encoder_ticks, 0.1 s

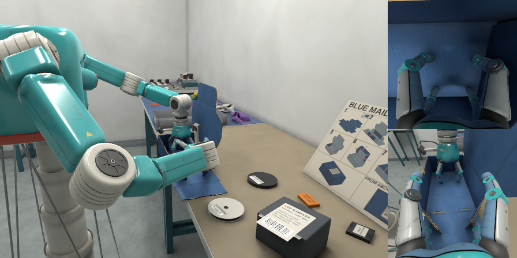R joints 22 47 -36 91 117 -49 56, 447 -169 884, 18 91 -37, 64 -40 -66, 126, tips 0 -73 123, 72 0 123, 0 73 123, -75 0 122. L joints 64 13 -70 66 64 -82 12, 472 29 815, 0 0 -100, -63 78 -1, 86, tips 0 50 123, 50 0 123, 0 -49 123, -50 0 123. Torso joints 494. Base. Camera 155 -936 1229, 34 89 -29, 93 -36 0
2296,2581,1644,3088,3376,1495,2690,126,0,-73,123,72,0,123,0,73,123,-75,0,122,2771,2198,1256,2799,2775,1120,2186,86,0,50,123,50,0,123,0,-49,123,-50,0,123,494,0,0,2048

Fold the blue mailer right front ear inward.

2358,2526,1612,3030,3367,1453,2678,126,0,-73,123,72,0,123,0,73,123,-72,0,123,2765,2188,1248,2778,2771,1128,2182,89,0,50,123,49,0,124,0,-52,123,-49,0,124,493,0,0,2048
